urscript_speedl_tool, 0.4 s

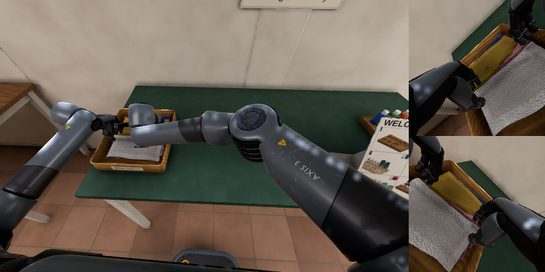R -218 541 464, 0 100 -4, -7 4 100, 33, tips 16 22 124, 26 72 125, 6 72 125, -15 72 121. L -395 547 468, -1 100 -5, -13 -5 -99, 32, tips 17 -23 124, 26 -71 125, 6 -71 124, -15 -71 121. Base. Head 4 50. Camera 629, 0 77 64, 100 0 0

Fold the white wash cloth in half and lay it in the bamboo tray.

speedl(in_tool([-0.003, 0.015, -0.015, -0.04, 0.00, 0.00]), a=5) # right
rq_move(138) # right
set_thumb([0.000, -0.013, 0.000]) # right
set_index([0.001, 0.010, 0.000]) # right
set_middle([0.000, 0.010, 0.000]) # right
set_ring([-0.001, 0.011, 0.000]) # right
speedl(in_tool([0.000, -0.016, -0.014, 0.05, 0.00, 0.00]), a=5) # left
rq_move(139) # left
set_thumb([0.000, 0.012, 0.000]) # left
set_index([0.001, -0.012, 0.000]) # left
set_middle([0.000, -0.014, 0.000]) # left
set_ring([-0.001, -0.014, 0.000]) # left
set_base([0.000, 0.000, 0.000])
set_head([0.00, 0.00])
